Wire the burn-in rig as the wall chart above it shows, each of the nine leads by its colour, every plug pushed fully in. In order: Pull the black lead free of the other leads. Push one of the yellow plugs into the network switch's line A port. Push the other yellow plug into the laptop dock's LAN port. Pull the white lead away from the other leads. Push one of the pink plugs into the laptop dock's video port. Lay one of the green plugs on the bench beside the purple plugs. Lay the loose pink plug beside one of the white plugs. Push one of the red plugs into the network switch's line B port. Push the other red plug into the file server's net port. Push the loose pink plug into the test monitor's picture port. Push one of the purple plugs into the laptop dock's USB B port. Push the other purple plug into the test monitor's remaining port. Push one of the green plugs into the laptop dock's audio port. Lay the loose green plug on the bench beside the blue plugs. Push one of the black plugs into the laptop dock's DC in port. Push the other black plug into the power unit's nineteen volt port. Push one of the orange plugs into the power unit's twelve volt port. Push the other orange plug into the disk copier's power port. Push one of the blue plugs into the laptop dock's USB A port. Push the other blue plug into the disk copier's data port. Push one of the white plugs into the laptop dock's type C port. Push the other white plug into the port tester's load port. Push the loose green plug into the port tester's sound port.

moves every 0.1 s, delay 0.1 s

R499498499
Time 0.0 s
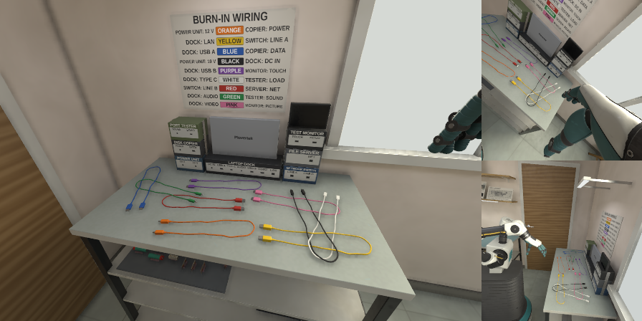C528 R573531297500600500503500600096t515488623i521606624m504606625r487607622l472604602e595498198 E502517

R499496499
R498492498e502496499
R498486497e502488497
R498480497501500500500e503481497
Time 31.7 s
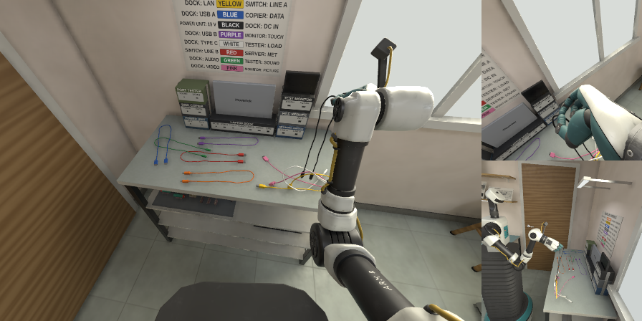C547 R568569370454554571584501554000t517540607i519551609m507545563r490543556l478542551e555615287 E501546

R505498499500499500500 B502512495
R506498499 B502512495
R506498499501499499500 B502512495
R506498499 B502512495
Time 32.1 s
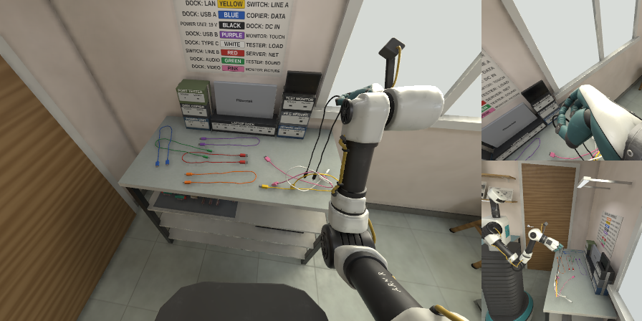C547 R571569369454554570584500555000t517540607i519551609m507545563r490543556l478542551e562615286 E501546

R507498499500499500500 B502513495
R507498499500498500500 B503514495
R507498499 B503514495
R507498499500499500500 B503514494
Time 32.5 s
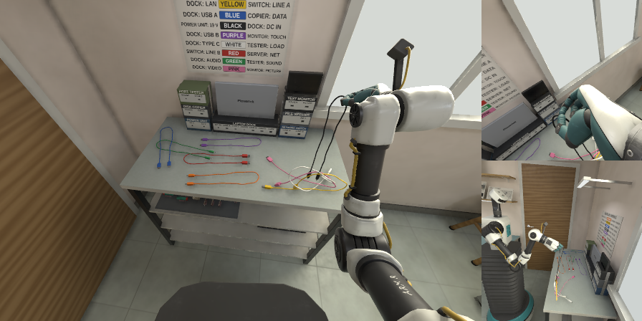C547 R574569370452554570582500557000t517540607i519551609m507545563r490543556l478542551e569615284 E501546

R508498499500499500500 B502514494
R508498498500499500500 B503515494
R508498498500499500500 B503515494
R508498499500499500500 B503516494
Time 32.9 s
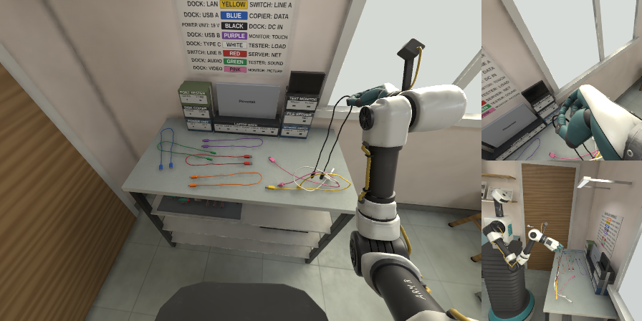C547 R578569369451554569582500558000t517540607i519551609m507545563r490543556l478542551e576614281 E501546

R508498500500499500500 B503516494
R508497499501498500500 B503516494
R509498499 B503516493
R509498499500499500500 B503516493
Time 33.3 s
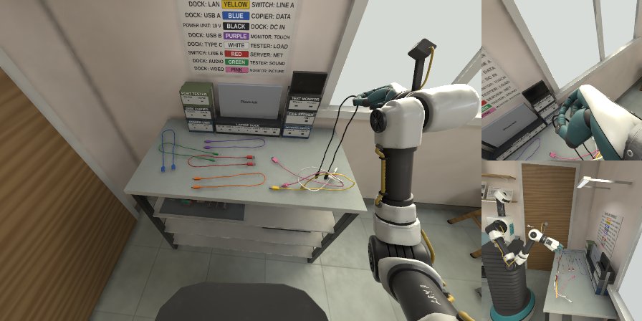C547 R582569370450553568580500560000t517540607i519551609m507545563r490543556l478542551e585612277 E501546

R509498499500499500500 B503517493
R508498500500498500500 B503517494
R508498500 B503517494
R509498500500499500500 B503517493
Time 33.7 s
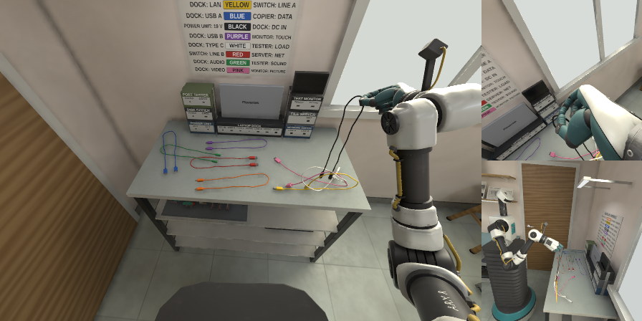C547 R586569370448554567579500561000t517540607i519551609m507545563r490543556l478542551e592609274 E501546

R510498500 B503517493
R509498500500499499500 B504518493
R509498500500498500500 B504518493
R509498500500498500500 B503518493
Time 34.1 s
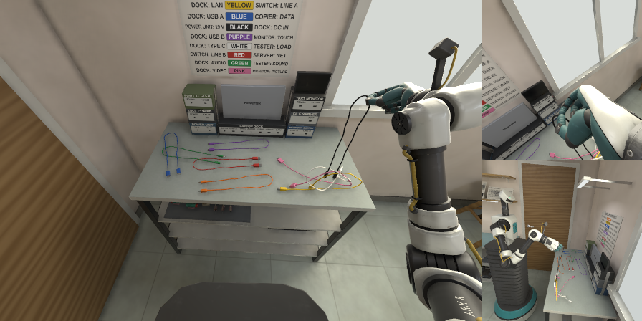C547 R591570370447554566578500563000t517540607i519551609m507545563r490543556l478542551e598606271 E501546

R509497500 B503517493
R510497499501499500500 B503517493
R510498500 B503518493
R510499500500498500500 B503518493
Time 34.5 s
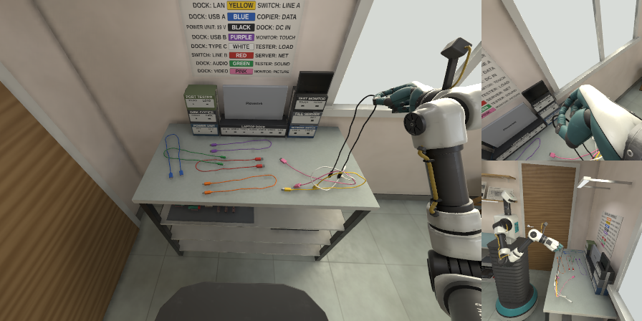C547 R595569371446553565577500564000t517540607i519551609m507545563r490543556l478542551e604603267 E501546

R508498501 B504518493
R509498501500499500500 B504518493
R510498501500499500500 B503518493
R510498501500498499500 B503517493
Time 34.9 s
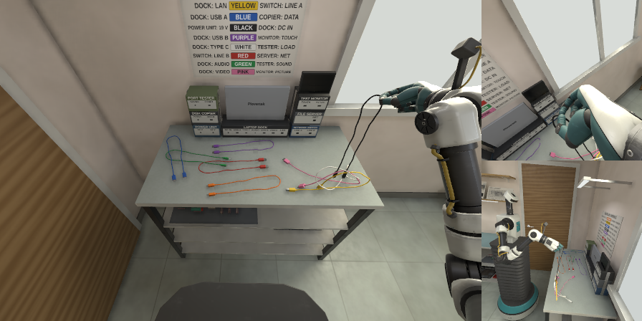C547 R600570371444554563575501566000t517540607i519551609m507545563r490543556l478542551e609599264 E501546

R509497500 B504517493
R510497500500499500500 B504518493
R509498501500499500500 B503518493
R508498501 B503517493
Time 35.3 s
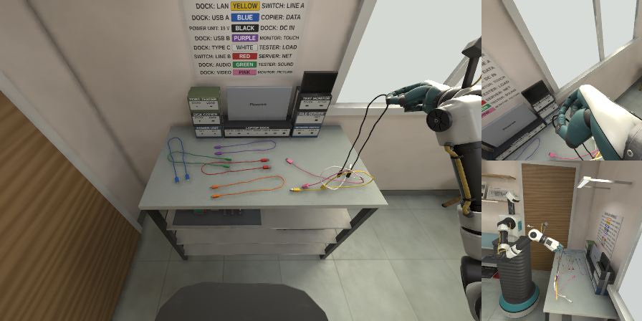C547 R604570372443554562574500567000t517540607i519551609m507545563r490543556l478542551e612596262 E501546

R508498501500499500500 B503516493
R510498501500498500500 B503517493
R510497501 B503517493
R508498501500499500500 B503516494
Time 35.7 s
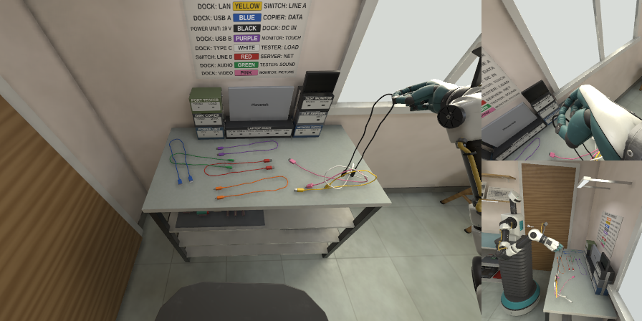C547 R608569372442554561573500569000t517540607i519551609m507545563r490543556l478542551e613593260 E501546

R507498501500499500500 B503516494
R508498501501499500500 B503516494
R508498501501499500500 B503516494
R508498501500499500500 B503515494
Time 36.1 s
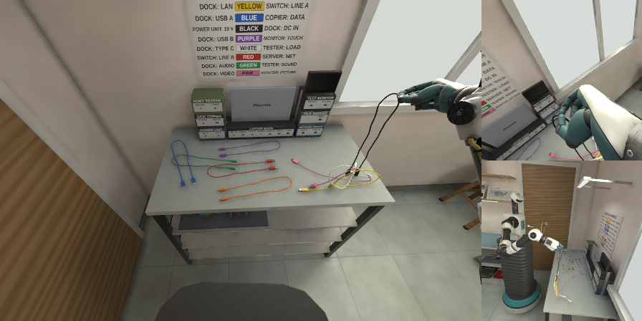C547 R613569373441553560571500570000t517540607i519551609m507545563r490543556l478542551e615591260 E501546

R508497501500499500500 B503515494
R508498501500499500500 B503514494
R507498501500499500500 B503514494
R506498500500499499500 B503514494
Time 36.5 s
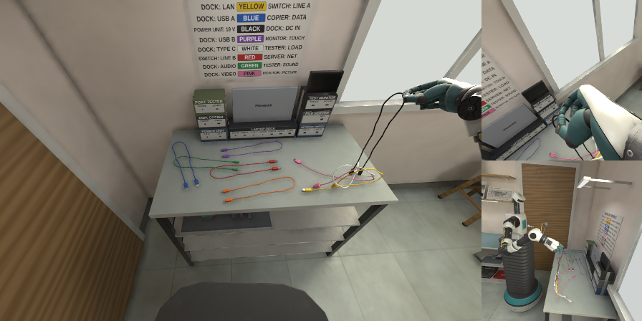C547 R616569374440553559570500571000t517540607i519551609m507545563r490543556l478542551e615590261 E501546

R507498500500499500500 B502514495
R506498501500499500500 B502513495
R506497501 B502513495
R506498500500499500500 B503512495
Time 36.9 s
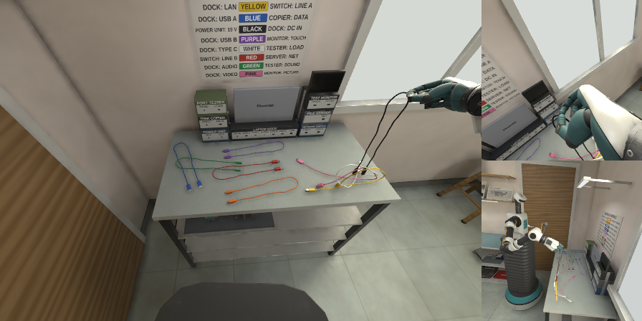C547 R620569375439554558569500572000t517540607i519551609m507545563r490543556l478542551e616588262 E501546

R506498501 B502511495
R507498501500499500500 B502511495
R505498500 B502511496
R504497500 B502511496
